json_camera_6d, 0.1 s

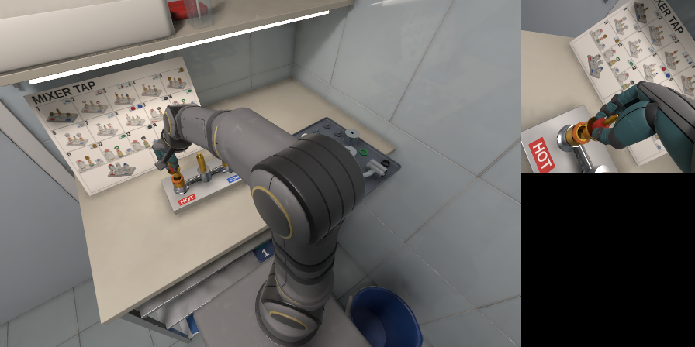R -238 -20 629, 0 64 77, -81 -45 38, 10, tips 13 26 104, 20 48 106, 6 50 105. Base. Head -34 50. Camera 592, 0 -64 -76
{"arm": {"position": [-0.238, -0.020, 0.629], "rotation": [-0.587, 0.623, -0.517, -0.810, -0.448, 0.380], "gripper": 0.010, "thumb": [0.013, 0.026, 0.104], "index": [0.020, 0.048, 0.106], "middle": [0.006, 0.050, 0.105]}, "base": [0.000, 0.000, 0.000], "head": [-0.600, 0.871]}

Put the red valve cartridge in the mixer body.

{"arm": {"position": [-0.238, -0.019, 0.630], "rotation": [-0.586, 0.590, -0.556, -0.809, -0.455, 0.371], "gripper": 0.000, "thumb": [0.015, 0.040, 0.100], "index": [0.018, 0.041, 0.104], "middle": [0.005, 0.045, 0.103]}, "base": [0.000, 0.000, 0.000], "head": [-0.602, 0.872]}
